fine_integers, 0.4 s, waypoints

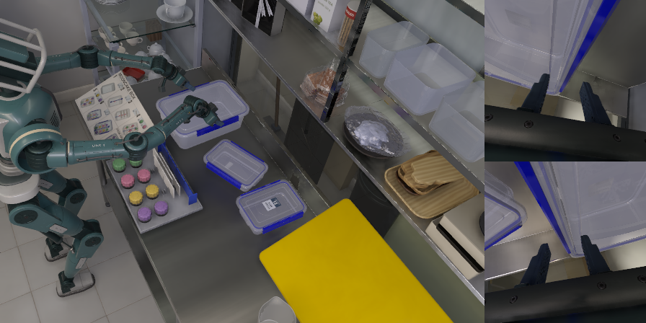R 765 -166 151, 65 11 -75, -7 99 9, 46. L 750 86 147, 68 -4 -73, -7 99 -11, 46. Base. Camera 39 -1352 1508, 39 52 -76, 86 -49 11
76516,-16580,15100,-445,24259,1405,4594,74958,8552,14745,-1327,23925,-1070,4609,0,0,0

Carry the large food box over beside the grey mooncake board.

76992,-16481,13338,-449,24190,1382,4594,75442,8618,12813,-1316,23836,-1067,1171,-6,-23,-1
